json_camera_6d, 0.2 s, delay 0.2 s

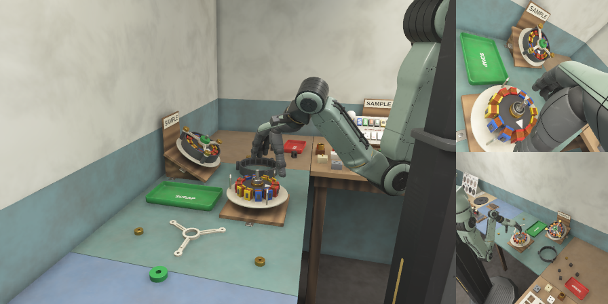R 122 31 953, -4 92 40, -46 -37 81, 115, tips 19 -12 148, 28 125 149, 5 126 150, -16 127 146. Base. Camera 512, 0 -95 -32
{"arm": {"position": [0.122, 0.031, 0.953], "rotation": [-0.887, 0.149, -0.437, -0.460, -0.368, 0.808], "gripper": 0.115, "thumb": [0.019, -0.012, 0.148], "index": [0.028, 0.125, 0.149], "middle": [0.005, 0.126, 0.150], "ring": [-0.016, 0.127, 0.146]}, "base": [0.000, 0.000, 0.000]}

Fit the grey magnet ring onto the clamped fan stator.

{"arm": {"position": [0.120, 0.026, 0.994], "rotation": [-0.896, 0.146, -0.419, -0.443, -0.341, 0.829], "gripper": 0.102, "thumb": [0.019, -0.002, 0.149], "index": [0.028, 0.114, 0.150], "middle": [0.005, 0.119, 0.150], "ring": [-0.016, 0.119, 0.146]}, "base": [0.000, 0.000, 0.000]}
